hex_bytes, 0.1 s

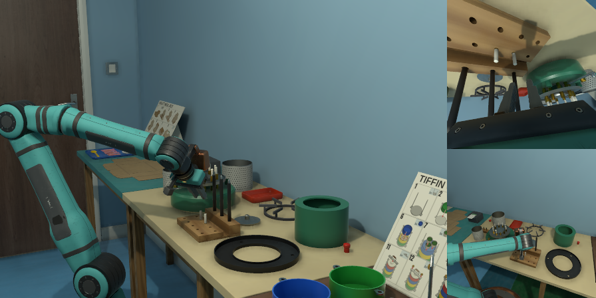R -89 504 1731, 33 76 56, -86 0 51, 22. Camera 614, 0 20 98, 100 2 0

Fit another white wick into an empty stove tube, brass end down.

8287FE816800800800CC6
